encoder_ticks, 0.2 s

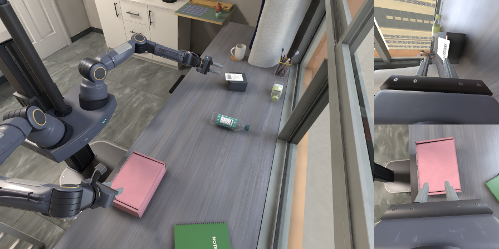R joints 54 56 76 75 -39 83 -76, 529 -268 174, 0 58 -82, 100 0 0, 40. L joints 76 68 66 59 -133 -2 -36, 625 701 123, 92 30 -24, -23 -8 -97, 36. Torso joints 475. Base. Camera 873 -464 891, -24 62 -75, 91 40 4
2662,2690,2910,2896,1600,2993,1185,40,2916,2823,2801,2725,540,2024,1644,36,475,0,0,2048

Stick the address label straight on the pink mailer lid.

2663,2690,2910,2896,1600,2993,1185,40,2901,2904,2880,2690,500,2075,1587,36,475,0,0,2048
